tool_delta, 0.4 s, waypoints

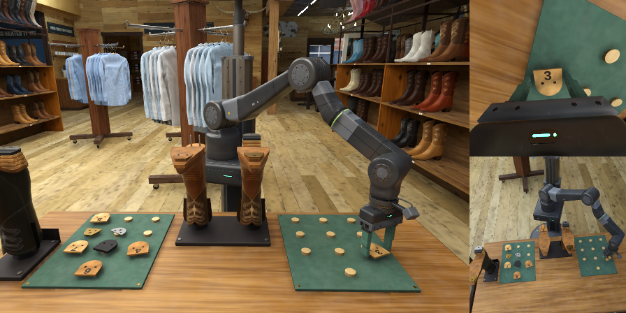R 382 478 744, 0 100 0, -92 0 -40, 70. Base. Camera 1209, 0 28 96, 100 1 0

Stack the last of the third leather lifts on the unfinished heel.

R499500499500500500474 B500500500
